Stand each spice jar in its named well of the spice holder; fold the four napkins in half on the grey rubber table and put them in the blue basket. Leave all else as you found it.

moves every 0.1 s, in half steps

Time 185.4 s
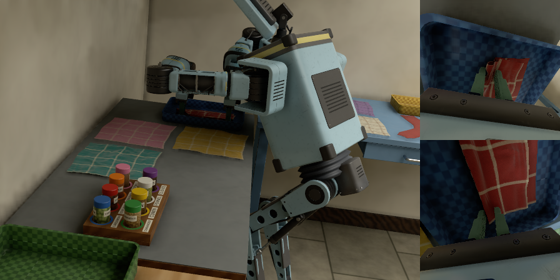C520 R539672784502597526509474596019e560596840 L490673789502597525509474596019e469614701

R498498484473500503500 L498498486475500503500
R498498484475500503510 L498498484475500503510
R498498484475500503500 L498498484473500503500
R498498486476500501500 L498498486475500503500
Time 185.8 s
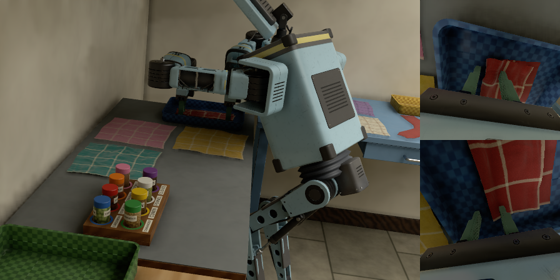C520 R539672781500600507510493599038e565600847 L489673786501600507510493599038e470611708

R499494492484500500500 L499494492486500502500
R500486498 L500486498
R500472498 L500472498
R500458498500500500503 L500458498500498500503
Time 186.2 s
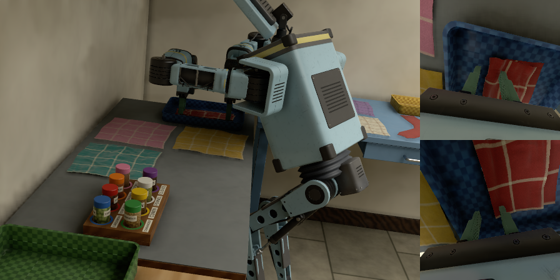C520 R539668780500600500510500600038e567600850 L489670784500600500510500599038e470609710

R504450499e506464499 L502448498e500488500
R508444499 L504442499e502464500
R511442495 L509442495
R513442494 L511442493
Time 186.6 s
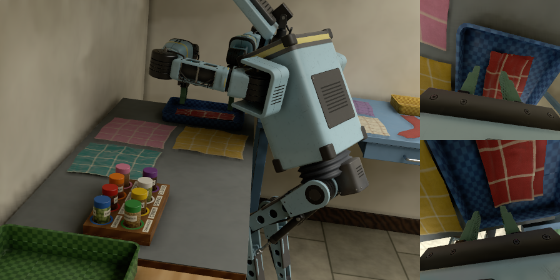C520 R540657779500600500510500600041e569592850 L490657784500600500509500600041e471602710

R515452494 L511454493
R513462496 L509464495
R508476497 L506474499
R504486499 L504484499
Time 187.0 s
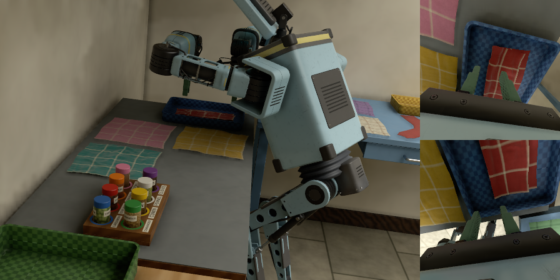C520 R543648778500600500510500600041e571588850 L492650783500600500509500600041e471598709

R502494498
hold
hold
hold
B497502502
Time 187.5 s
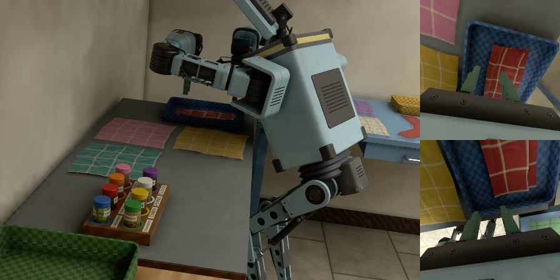C520 R543647778500600500510500600041e571587850 L492648783500600500509500600041e471598709

B488506509
B475512519
B463519528
B453523534
